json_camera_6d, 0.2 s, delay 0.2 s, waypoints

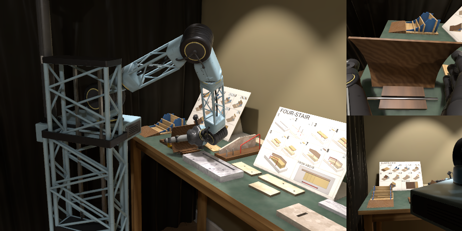R 63 112 1930, -46 12 88, 87 -12 47, 152, tips 0 -105 168, 30 102 171, 0 103 170, -30 102 171. Camera 1505, 1 -97 -25
{"arm": {"position": [0.063, 0.112, 1.930], "rotation": [-0.160, -0.986, 0.046, 0.875, -0.119, 0.470], "gripper": 0.152, "thumb": [0.000, -0.105, 0.168], "index": [0.030, 0.102, 0.171], "middle": [0.000, 0.103, 0.170], "ring": [-0.030, 0.102, 0.171]}}

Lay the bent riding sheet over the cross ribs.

{"arm": {"position": [0.062, 0.114, 1.935], "rotation": [-0.160, -0.986, 0.048, 0.875, -0.119, 0.469], "gripper": 0.152, "thumb": [0.000, -0.104, 0.169], "index": [0.030, 0.102, 0.171], "middle": [0.000, 0.103, 0.170], "ring": [-0.030, 0.102, 0.171]}}
